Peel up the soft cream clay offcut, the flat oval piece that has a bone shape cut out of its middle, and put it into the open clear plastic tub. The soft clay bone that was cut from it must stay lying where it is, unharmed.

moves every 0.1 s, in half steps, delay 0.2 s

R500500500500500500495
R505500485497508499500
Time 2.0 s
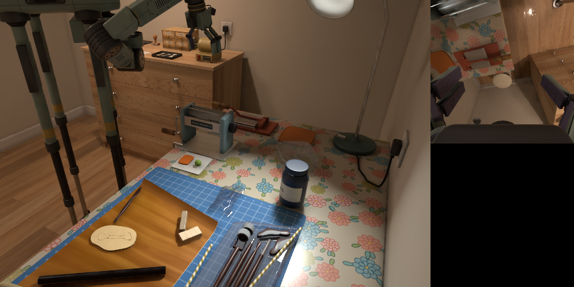C530 R490568547515598512427503568120e411551502

R511500465497518497490
R515500444494530496500
R520502424493542494492
R522504413492550492500e478502499
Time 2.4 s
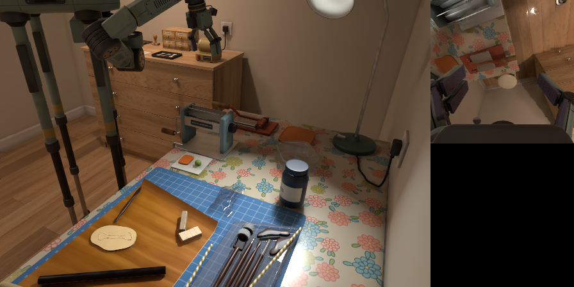C530 R492568540518598507436506576109e408550502

R521506405492556490492e476504499
R515508401491556489500e477510497
R510508400493556488493e475510497
R507510402496558486500e471506499
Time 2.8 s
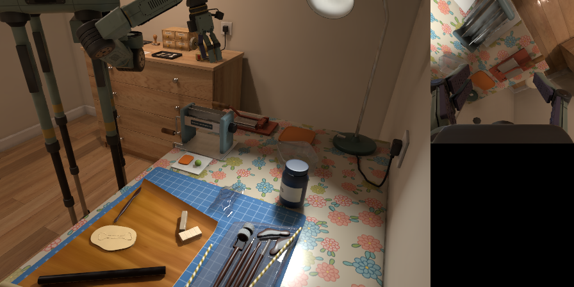C530 R496569523524597496465512593098e405550502

R502512402496560484492e468504501
R497514404496558484500
R494516407497556484492e476520495
R489518407499556483500e488542486
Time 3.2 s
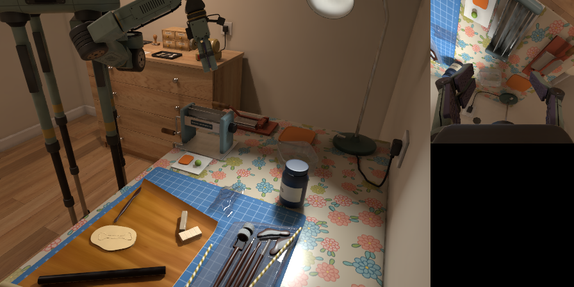C530 R497572500528594480513517598088e398552502

R486520410501556482492e492558482
R482522410501556482500e494566481
R478522412500554480492e497572482
R474524413502554480500e498570486
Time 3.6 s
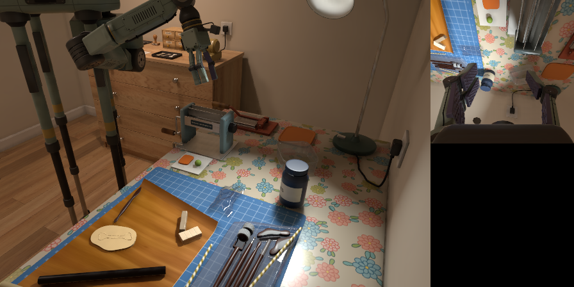C530 R494576480529591469553511584076e396563499

R471528415505554481493e502572488
R465530413504556479500e501574491
R465530417504554479493e502568495
R458532416506556478500e498566496
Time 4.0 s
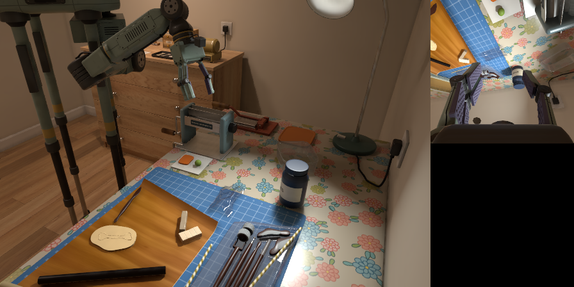C530 R488581464529588462579501561066e395574496

R456534416506556478492
R454534422507554480500e499558503
R450538421507554480492e502558504
R451540425507552480500e502554506
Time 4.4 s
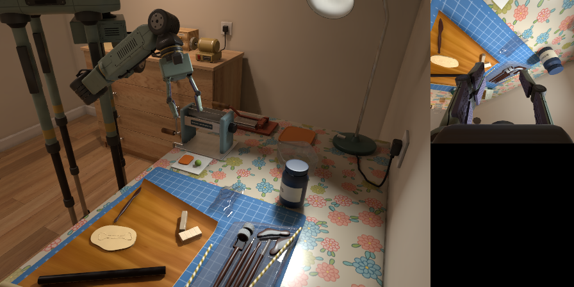C530 R479587446526585455596484524055e395587496

R447542425508554477493e500550506
R446542427508554477500e505548507
R441546427509556479493
R441546432511554480500
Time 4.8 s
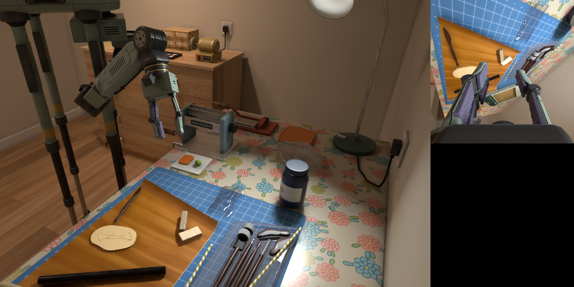C530 R467597428520585451592467480045e395602497

R439548432511554480492
R441548436511554480500
R441552438512554482492
R441552442515552483500e499492498
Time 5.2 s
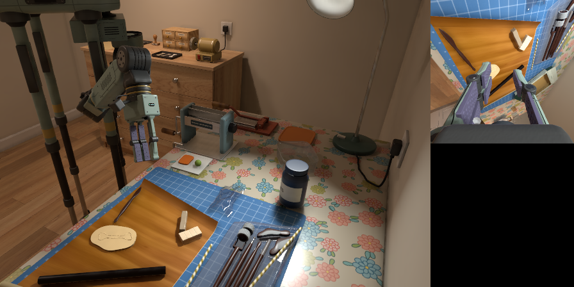C530 R455606415514586452574459448034e395605498

R442554444517552484493e500474494
R443554448518554486500e505470496
R449556452519554488492
R457552459520548490500
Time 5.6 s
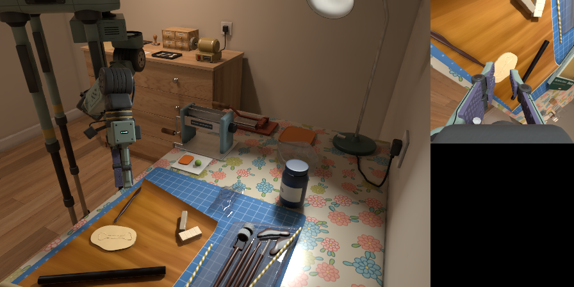C530 R441619402506591460538461416024e396601497

R466544466518540490500
R477532477515530494500
R487522484512520497500
R494512492506512498500
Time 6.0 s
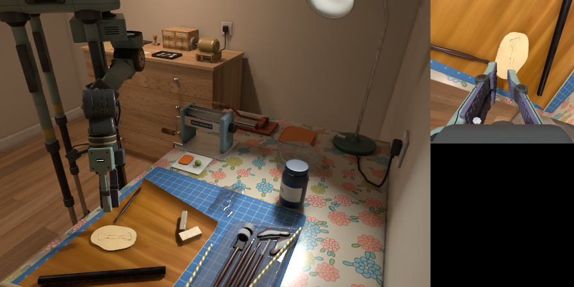C530 R433629395502596472508472404017e406593495

hold
hold
hold
R502504499501500502497
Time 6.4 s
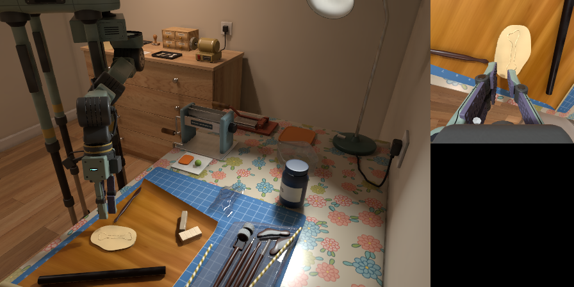C530 R432631393501597474503474403017e409589495

R513522499503504501500
R521542498504506500500
R516546497504504500500
R506536500
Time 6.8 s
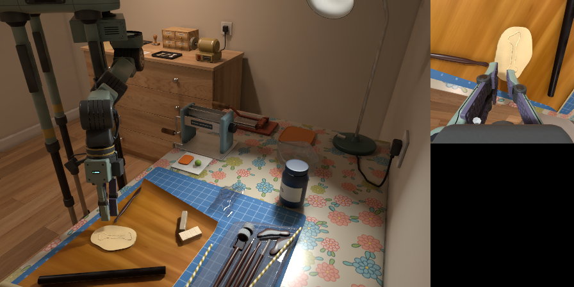C530 R435636393500597476501476403014e414587495

R502530499
R499530498500500500485
R502524499
R502528499
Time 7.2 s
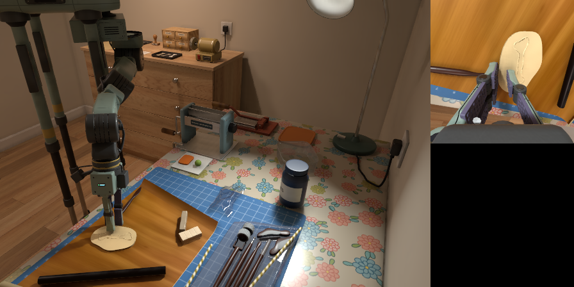C530 R435641393500597477500477403014e418587496

hold
R499526498
hold
hold
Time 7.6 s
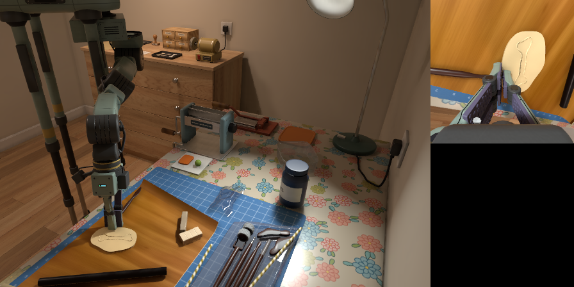C530 R436642393500597476500476403000e417588496

R498522501
R498520501
R498514501
R498506501
R498500501
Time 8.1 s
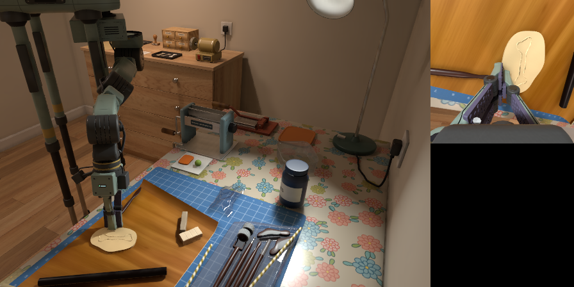C530 R436642393500597476500476403000e417589496

R500492500
R500486500
R500482500
R499480498
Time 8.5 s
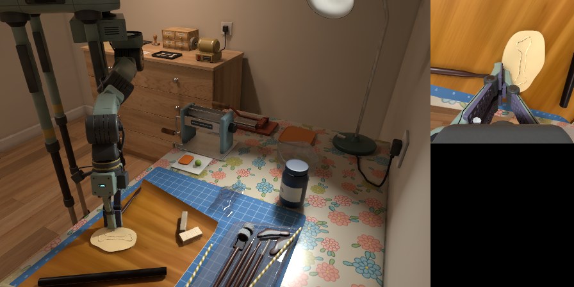C530 R435641393500597477500477403000e418587496

R499480498497500499500
R502486499
hold
hold
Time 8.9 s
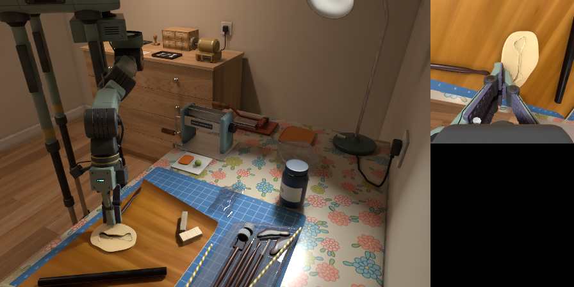C530 R435637393500597476500476403000e416587495

hold
R502490495497502503500
R504478490493502509500
R510468487490500513500
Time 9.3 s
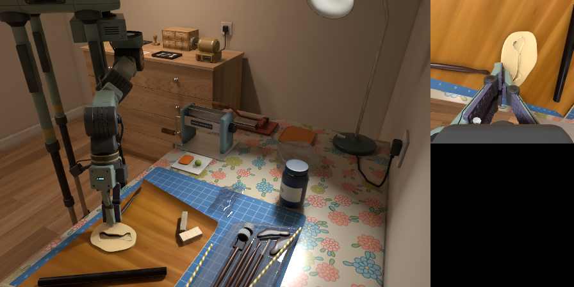C530 R435637393500597476500476403000e417586496

R509468485487498516500
R509464481486496519500
R513458479484496520500
R515454483484496520500
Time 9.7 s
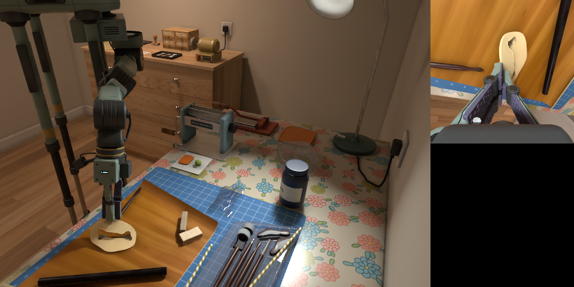C530 R437631390492595470502470405000e419584496

R513456484484496520500
R514454488487496516500
R514454498493496514500
R515454515502496510500
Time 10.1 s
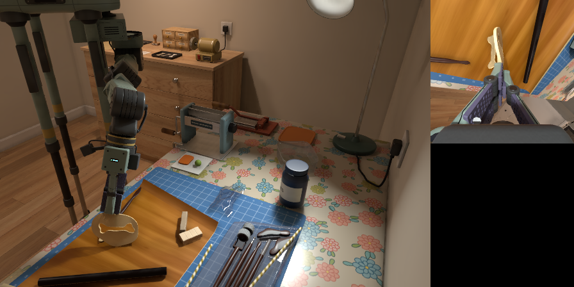C530 R440621386479588458511459409000e425579497

R520460533511494506500
R530472555521492504500
R536484571528492505500
R535496568528494504500
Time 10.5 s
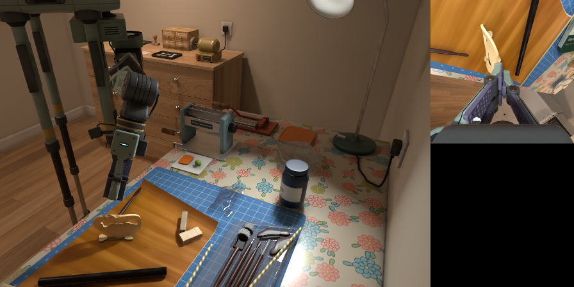C530 R443613389475587459516462409000e428576498

R531502559525494503500
R529506553523494503500
R530506555521494504500
R534508560519492505500e490514496
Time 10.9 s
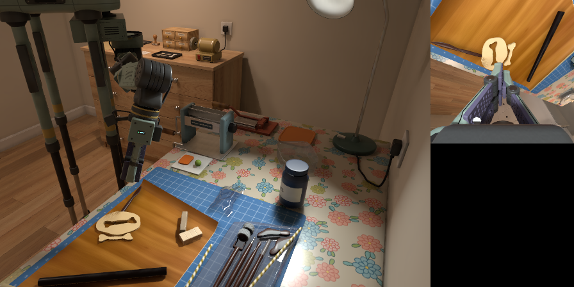C530 R450610402474593473522479405000e430575499

R539510568517490504500e465524489
R534510561512492502500e459522489
R524508546506494500500e462516492
R513506527e477508497
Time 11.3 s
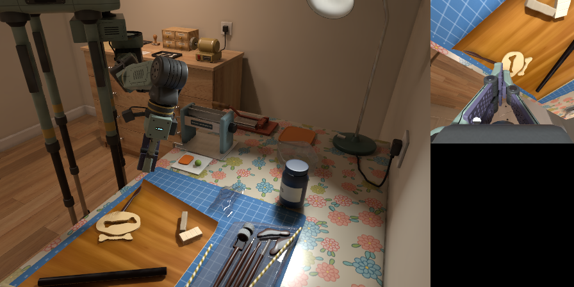C530 R459612417472595485530493405000e425579497

Re493500499
R501502502
hold
R500502500500500500526
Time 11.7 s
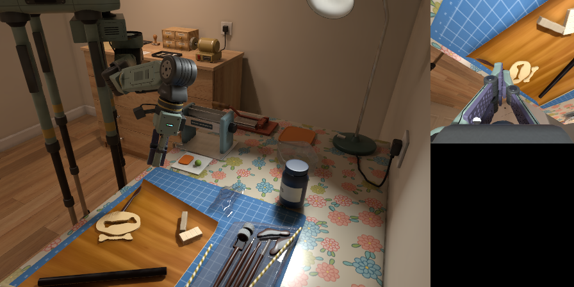C530 R461613421472595486531495405000e422579496

R494504492497504497500
R484510483492512492500
R472518470490520487500
R464524461490524482500
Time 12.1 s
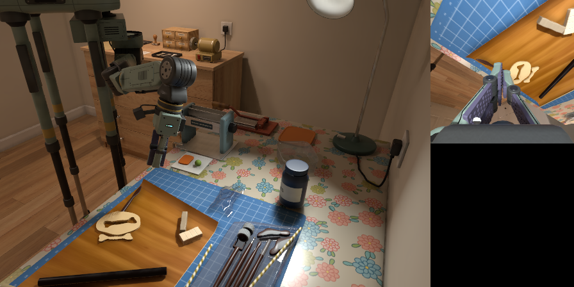C530 R460613420474595485529493405006e420580496

R460532456491528480500
R461536458491530480500
R463542459493530479500
R467544462498530479500
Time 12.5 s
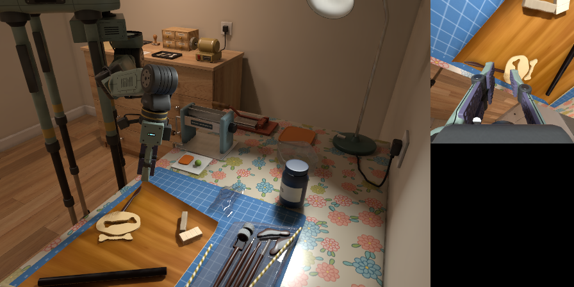C530 R453619412483597483509484402026e414584495

R472544470501530482500
R479542476503528486500
R487534484504522490500
R492526490503516492500
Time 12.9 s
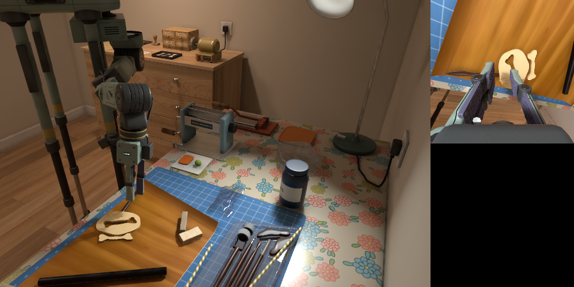C530 R446628405493599485485484402026e415586495

R498512494500508496500
hold
R502500499500500500500
hold
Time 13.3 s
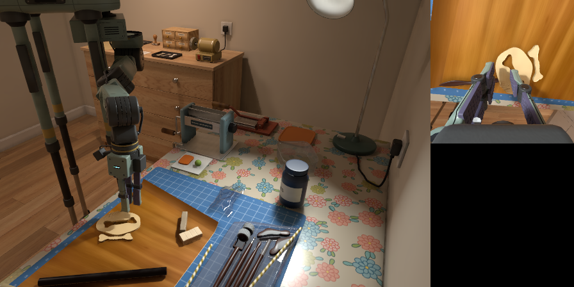C530 R445633403496599487474487404026e418585496

R500500500
hold
R499514498502500499500
R499530498504500498500
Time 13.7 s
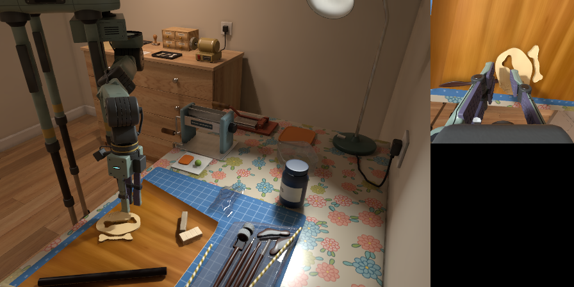C530 R445633403496599488474487404026e418584496

R499536498504500498500
R500532500
R500528500
R500528500500500500489
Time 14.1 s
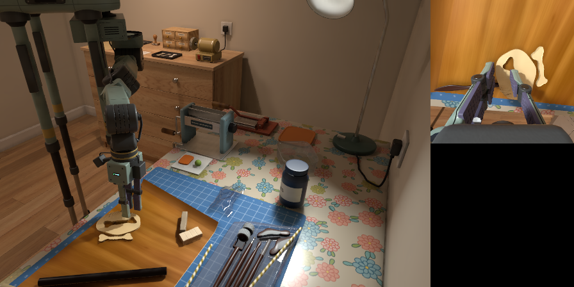C530 R444639403497599490474489404026e423584497

R500524500
R501528502500500500480
R502528504
R502530504
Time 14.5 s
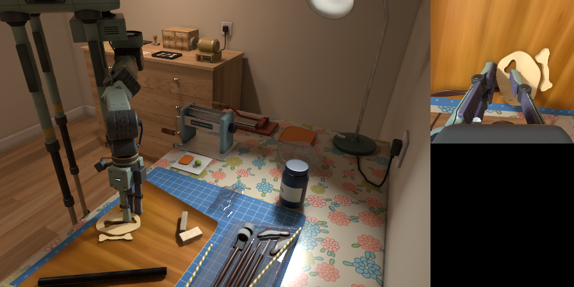C530 R445641403497599490474489404025e421587496

R501530502
hold
R499528498
R498526496
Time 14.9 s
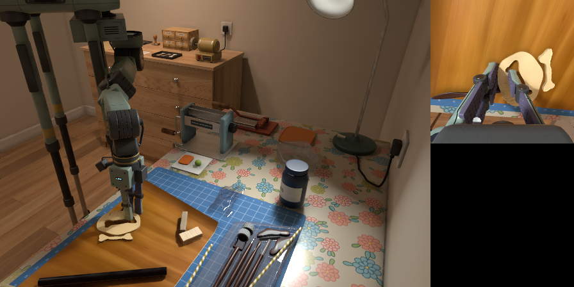C530 R445641404497599489475489404014e418589496

R499518498
R499510498
R499502498
R500494500
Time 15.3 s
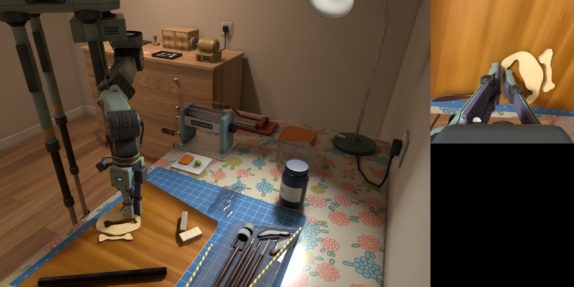C530 R445642404497599489474489404005e418589496

R500486500
R500476500
R500470500
R499470498
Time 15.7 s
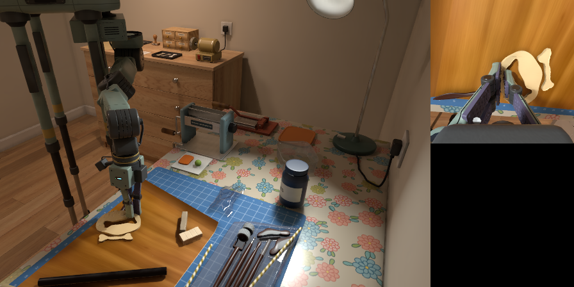C530 R445640404497599490474489404004e418587496

R499478498
hold
hold
hold
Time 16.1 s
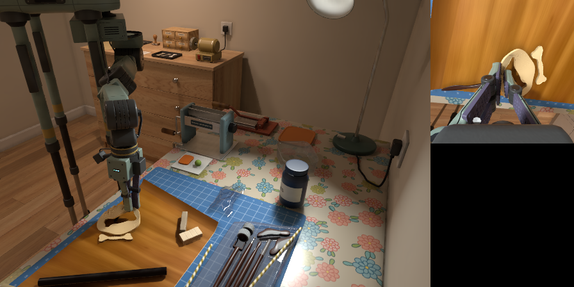C530 R445634404498599490474489404004e420584496

hold
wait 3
R497486497497500488500
R491470495492500475500
R481460491488500472500e417548498
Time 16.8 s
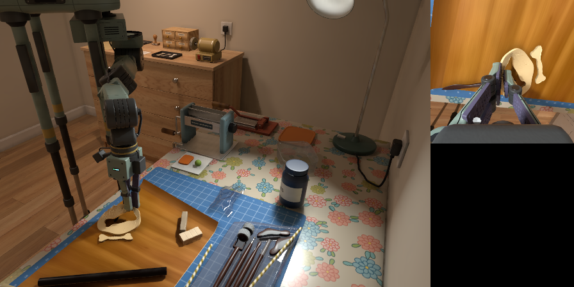C530 R445633403501599489474489404003e417585496

R481456491487498475500
R482456488487496479500
R480452489486496482500
R486450493486496482500
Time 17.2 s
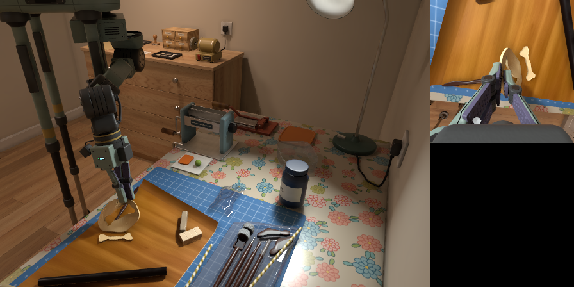C530 R441624401518596480473485405003e402592495

R493450499487494484500e467516505
R506452508489492489500e486518504
R520452517491490493500e497518503
R537462526490484498500e500512500
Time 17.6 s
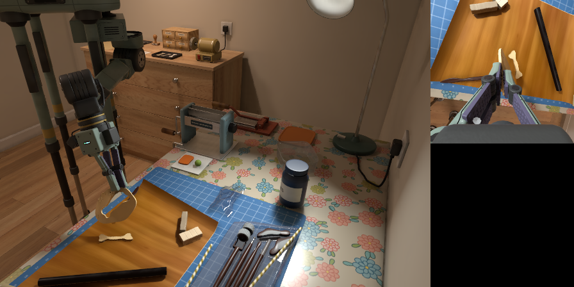C530 R439615401529592472475480405003e395594496

R550474536492478501500
R567476546491472504500
R583476554491466504500
R591480557492466506500
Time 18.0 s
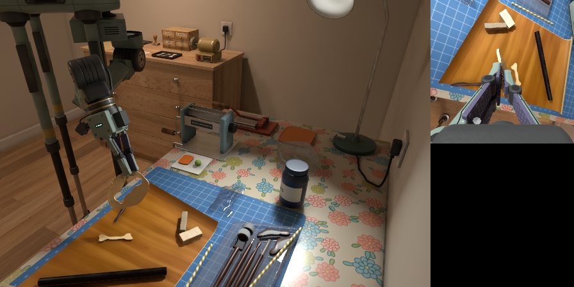C530 R450607409534589470490472405003e395598497

R596484559493466505500
R598488559493468505500
R598490557495470504500
R599490554495472504500
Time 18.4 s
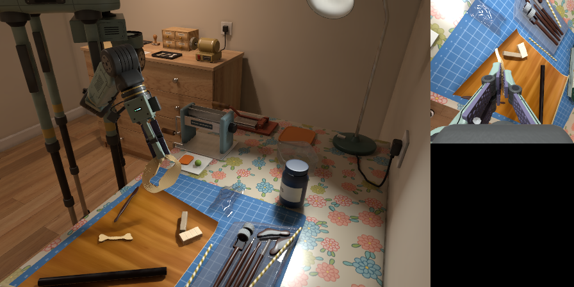C530 R467603419537589473511467406003e400599496

R599492554494474502500
R599496556494474502500
R597498555495474504500
R599496554495474504500
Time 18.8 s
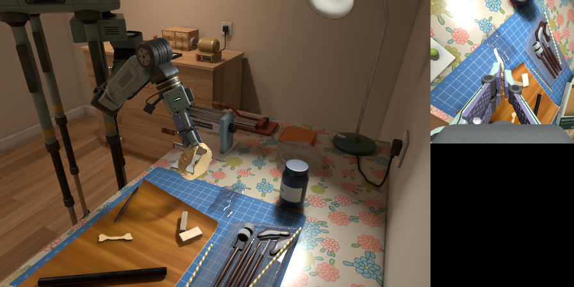C530 R491602432539589477533463413003e411598496

R600498553495476504500
R597500550497476503500
R598502552496476502500
R598502552494476502500
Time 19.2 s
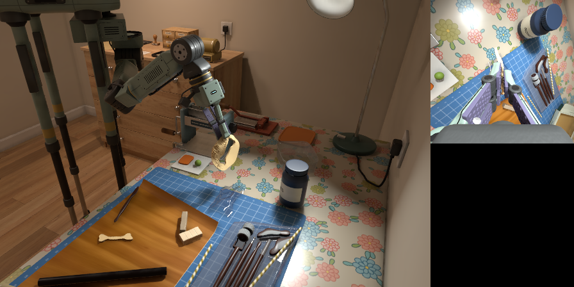C530 R512601444540590482550462422003e424595497

R600502553495476504500
R602502553495476504500
R599504550494476502500
R599506550494476502500
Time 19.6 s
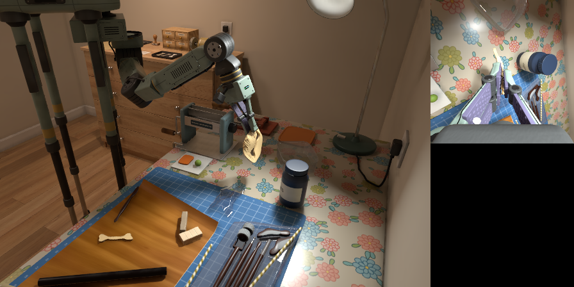C530 R534602455540591486564462433003e439590501

R599506550494478502500
R593506546494480502500
R585506542494480502500
R574506536494482502500
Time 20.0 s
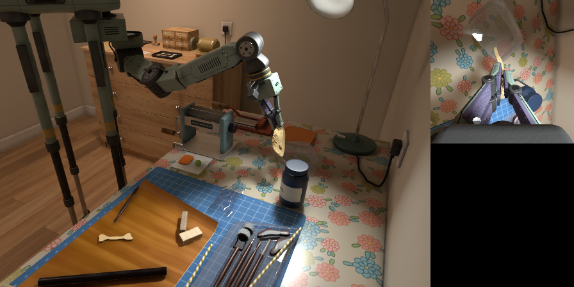C530 R554604465540591490575462446003e456583510

R562504528494486502500
R543502519496490502500
R529502512498494501500
R514502503498498501500
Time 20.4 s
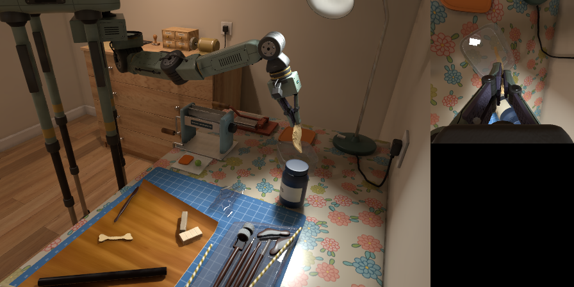C530 R567605471539592492581462456003e467577519

hold
R500498500
hold
hold
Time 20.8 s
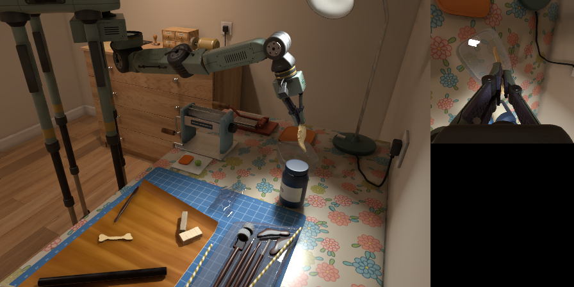C530 R569605472538592492582462457003e472572524

hold
hold
hold
R505530502504500498500
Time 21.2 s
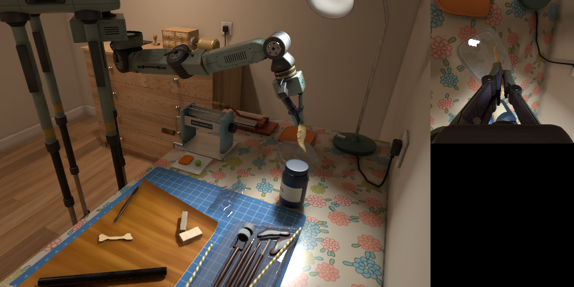C530 R569605472538592492582462457003e472573524

R510560504506502500500
R513576501503502501500
R511570500499500503500
R502564504499500507500
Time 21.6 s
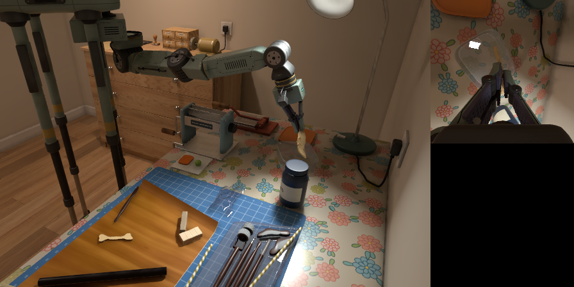C530 R571615473538592494582463456003e473578524

R494558511498502512500
R489556520498502516500
R485554521497502519500
R486546523495500519500
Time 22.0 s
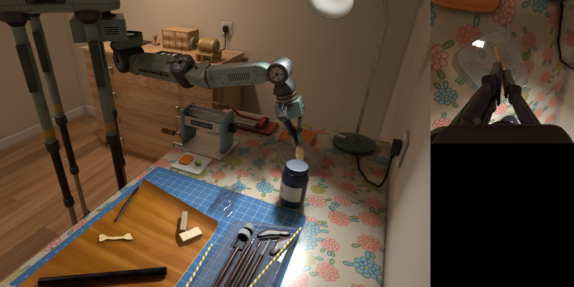C530 R570626474532594493584468455003e474582525

R487538521494500518500
R491528515496502512500
R493522509499502509511
R496516506
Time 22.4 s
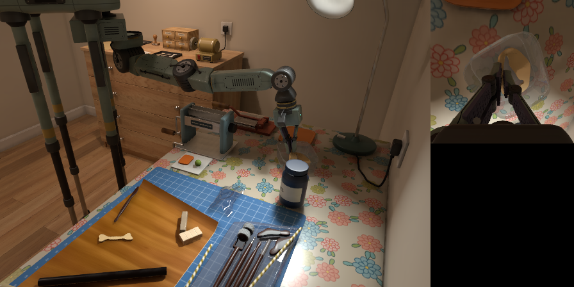C530 R568636479520597489587477456003e476586527

hold
R499502498
hold
hold
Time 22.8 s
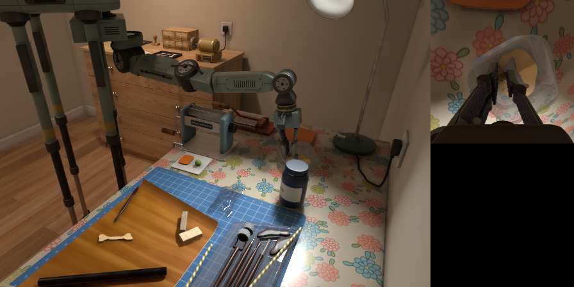C530 R567638480517598489587480455014e477587528

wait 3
R500490500500500500504
R500480500500500500508
R500468500497500499500
R500460500496500495509
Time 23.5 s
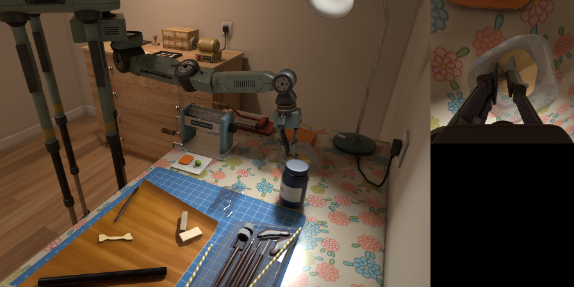C530 R567638480517598489587480455015e477587529

R498454501494500490500e461520458
R495456504493500488500e457530455
R496474502494500492500
R498492501
